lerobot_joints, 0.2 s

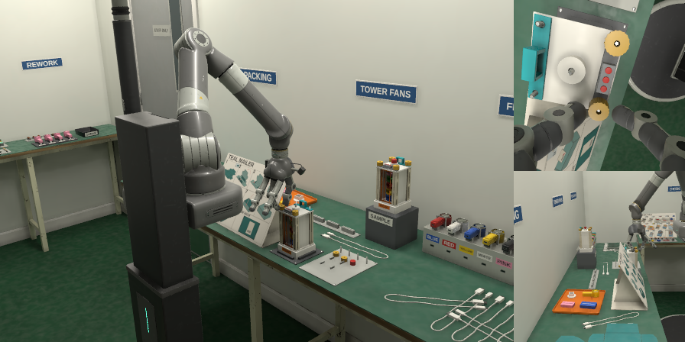R joints -64 39 -62 135 47 48 114, 427 57 198, 0 0 -100, -98 -18 0, 26, tips 0 -26 176, 30 125 157, 0 24 178, -30 124 157. Torso joints 866. Base. Camera -709 -1259 881, 59 75 -31, 78 -63 -4
{"j1.pos": -63.8, "j2.pos": 39.3, "j3.pos": -62.0, "j4.pos": 135.0, "j5.pos": 46.6, "j6.pos": 47.6, "j7.pos": 113.7, "grip.pos": 17, "thumb_x.pos": 0.0, "thumb_y.pos": -26.1, "thumb_z.pos": 176.2, "index_x.pos": 30.3, "index_y.pos": 125.0, "index_z.pos": 156.6, "middle_x.pos": 0.0, "middle_y.pos": 23.6, "middle_z.pos": 177.7, "ring_x.pos": -30.3, "ring_y.pos": 124.5, "ring_z.pos": 157.3, "t1.pos": 865.6, "forward.pos": 0.0, "left.pos": 0.0, "turn_left.pos": 0.0}

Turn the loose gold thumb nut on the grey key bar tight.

{"j1.pos": -62.6, "j2.pos": 38.5, "j3.pos": -60.6, "j4.pos": 135.1, "j5.pos": 46.2, "j6.pos": 46.4, "j7.pos": 109.9, "grip.pos": 17, "thumb_x.pos": 0.0, "thumb_y.pos": -26.1, "thumb_z.pos": 176.1, "index_x.pos": 30.3, "index_y.pos": 125.2, "index_z.pos": 157.0, "middle_x.pos": 0.0, "middle_y.pos": 24.3, "middle_z.pos": 178.6, "ring_x.pos": -30.3, "ring_y.pos": 124.9, "ring_z.pos": 157.0, "t1.pos": 865.6, "forward.pos": -0.2, "left.pos": 0.0, "turn_left.pos": 0.0}
